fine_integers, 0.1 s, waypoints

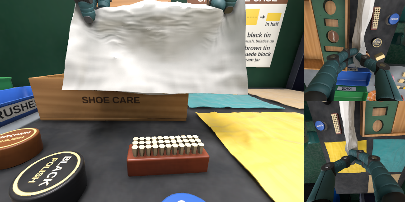R 386 -103 198, -1 0 -100, 100 0 -1, 0, tips 0 -5 141, 12 -5 144, -12 6 144. L 390 88 187, 0 0 -100, -100 -1 0, 0, tips 0 10 143, 12 0 145, -12 -2 142. Base. Head 0 17. Camera 181 1 120, 96 0 -30, 0 -100 0
38599,-10289,19810,-22123,-22214,131,0,0,-503,14132,1152,-500,14358,-1152,579,14427,39001,8783,18726,22323,-22102,90,0,0,1010,14250,1151,-2,14535,-1152,-209,14238,0,0,0,1,2992

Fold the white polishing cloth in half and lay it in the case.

38501,-10387,19758,-22237,-22204,45,0,0,1588,12815,1151,-2251,13175,-1152,-1307,13420,38978,8846,18718,22277,-22148,54,0,0,-1307,12909,1152,2360,13128,-1151,1047,13509,105,827,-1,25,2971
